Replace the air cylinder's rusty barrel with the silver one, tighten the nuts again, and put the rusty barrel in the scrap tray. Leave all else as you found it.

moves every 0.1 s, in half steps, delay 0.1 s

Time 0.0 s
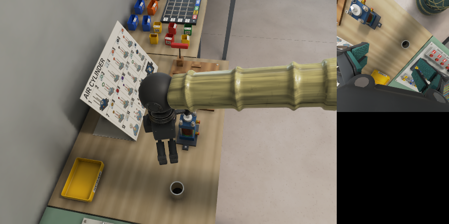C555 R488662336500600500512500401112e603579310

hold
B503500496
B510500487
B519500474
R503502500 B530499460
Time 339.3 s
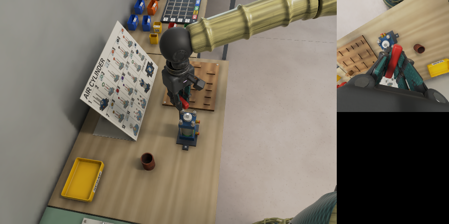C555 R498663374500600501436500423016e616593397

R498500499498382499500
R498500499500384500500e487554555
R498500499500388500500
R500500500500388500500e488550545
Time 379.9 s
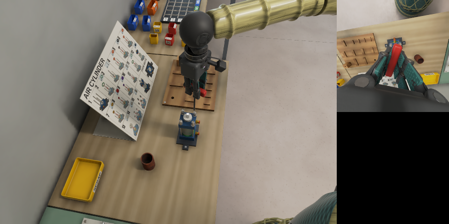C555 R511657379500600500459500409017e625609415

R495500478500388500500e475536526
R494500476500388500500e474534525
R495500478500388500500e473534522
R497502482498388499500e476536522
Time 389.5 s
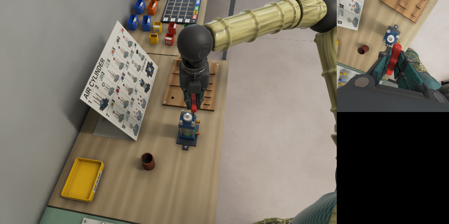C555 R509660371500600500598500520017e613628427

R500500497500394500500e483534517
R500500497500394500500
R498500499500392500500e483534514
R498500499498392499500
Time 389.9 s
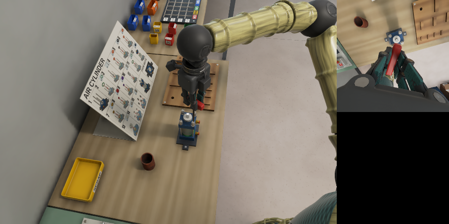C555 R509660371500600500554500584017e609635430

R498500499498404499500e493512505
R498500499500422500500e503498500
R501500498499444502500
R501502498500468500500
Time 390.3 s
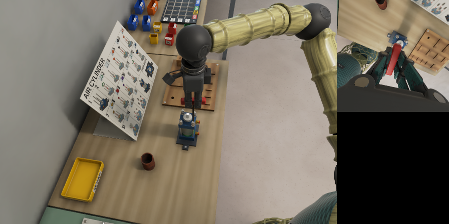C555 R509660371500600500492500600017e608637431

R500506500500486500500
R500508497
R500508497
R498508499500500500500
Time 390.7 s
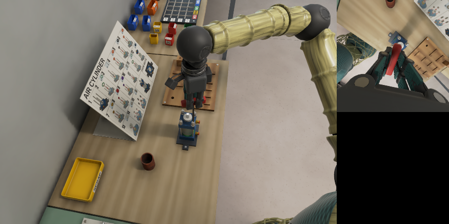C555 R509661371500600500482500598017e608638431

R498508499
R501508498
hold
R500502500
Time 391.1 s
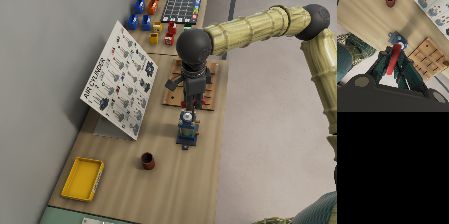C555 R509663371500600500481500598017e608639432

hold
hold
R500502500500504500500
R501500498500532500500
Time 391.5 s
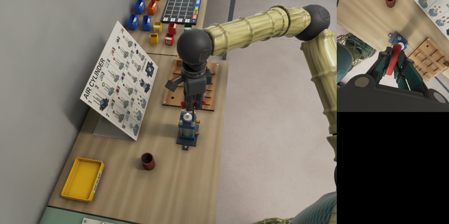C555 R509663371500600500482500598017e608639432

R501500498500564500500
R501500498501588498500e513476490
R503500500500600497500
R502500501500606497500e515470489
